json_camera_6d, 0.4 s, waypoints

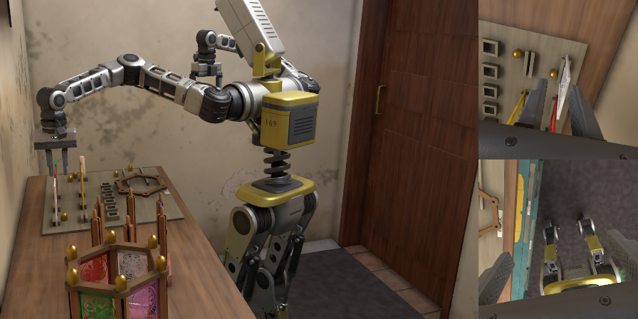R -126 -245 1776, -3 95 30, 72 -19 67, 110. L -519 33 1341, -3 95 30, -95 8 -32, 26. Base. Camera 633, 3 -95 -30
{"right": {"position": [-0.126, -0.245, 1.776], "rotation": [-0.692, -0.236, 0.682, 0.721, -0.186, 0.667], "gripper": 0.110}, "left": {"position": [-0.519, 0.033, 1.341], "rotation": [0.324, 0.295, -0.899, -0.946, 0.075, -0.317], "gripper": 0.026}, "base": [0.000, 0.000, 0.000]}

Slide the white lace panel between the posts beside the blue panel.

{"right": {"position": [-0.126, -0.245, 1.776], "rotation": [-0.692, -0.236, 0.683, 0.722, -0.186, 0.667], "gripper": 0.110}, "left": {"position": [-0.549, 0.044, 1.367], "rotation": [0.340, 0.297, -0.892, -0.940, 0.079, -0.332], "gripper": 0.026}, "base": [0.000, 0.000, 0.000]}
